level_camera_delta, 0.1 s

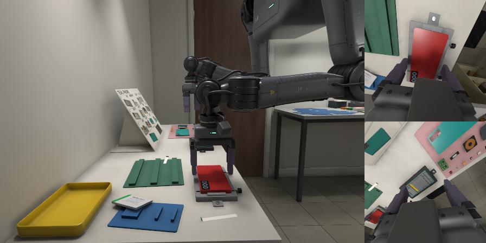R 46 110 1026, 0 100 0, 50 -1 87, 94. L 76 228 552, 0 100 0, 100 0 0, 88. Base. Camera 273, 0 17 99, 100 3 0

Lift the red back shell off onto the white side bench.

R500500500 L500512502500500500500
